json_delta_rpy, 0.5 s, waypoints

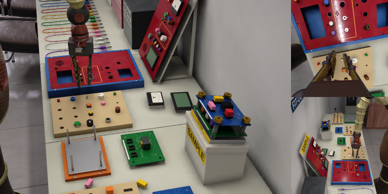R 463 147 906, 0 1 -100, 99 11 0, 25. Base. Camera 736 -1279 1744, -2 84 -54, 100 3 1

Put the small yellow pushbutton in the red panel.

{"arm": {"position": {"x": 42.7, "y": -141.0, "z": -11.7}, "rotation": {"roll": -0.2, "pitch": -0.3, "yaw": 8.8}}, "base": {"forward": -0.2, "left": 0.0, "turn_left": 0.0}}
